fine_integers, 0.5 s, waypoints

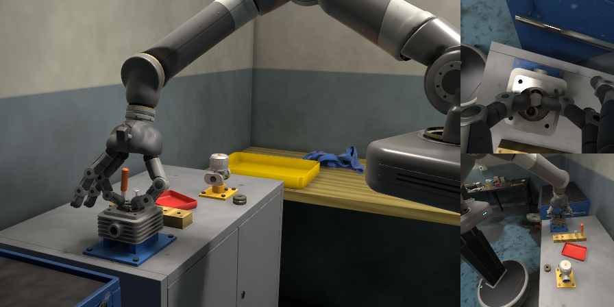R 563 384 97, -13 28 -95, 82 57 6, 14, tips 0 -22 159, 30 95 176, 0 15 160, -30 95 176. Camera -292 917 436, 70 -68 -22, -69 -72 2
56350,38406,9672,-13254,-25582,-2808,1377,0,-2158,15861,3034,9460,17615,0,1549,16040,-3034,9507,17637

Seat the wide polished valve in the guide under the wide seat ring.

56315,38550,9157,-13265,-25584,-2814,0,0,-2157,15960,3034,9516,17605,0,1449,16041,-3034,9548,17628
